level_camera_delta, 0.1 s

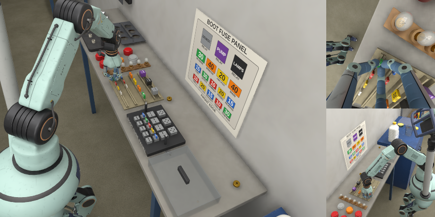R -204 838 1102, 0 100 1, 90 0 43, 4, tips 0 -12 147, 7 5 145, -7 6 145. Base. Camera 1753, 5 69 72, 100 -7 0

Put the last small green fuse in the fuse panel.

R501491498500500500496t500508496i497495498m504494498 B500500500
